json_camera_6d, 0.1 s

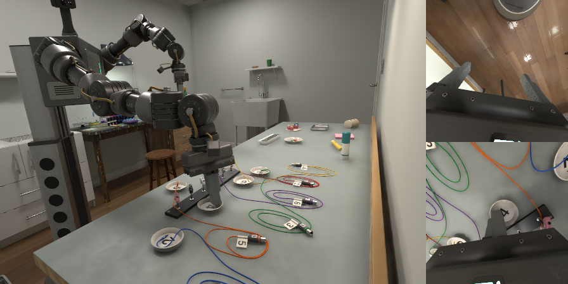R 5 132 539, 17 97 15, -88 22 -41, 0. L -156 -215 1117, 6 97 24, -20 -22 96, 110. Camera 1097, -6 -97 -24
{"right": {"position": [0.005, 0.132, 0.539], "rotation": [0.435, 0.064, -0.898, -0.884, 0.221, -0.413], "gripper": 0.000}, "left": {"position": [-0.156, -0.215, 1.117], "rotation": [-0.978, 0.108, -0.176, -0.197, -0.221, 0.955], "gripper": 0.110}}

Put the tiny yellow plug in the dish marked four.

{"right": {"position": [0.018, 0.130, 0.545], "rotation": [0.436, 0.064, -0.898, -0.883, 0.222, -0.413], "gripper": 0.000}, "left": {"position": [-0.156, -0.215, 1.117], "rotation": [-0.978, 0.108, -0.177, -0.197, -0.221, 0.955], "gripper": 0.110}}
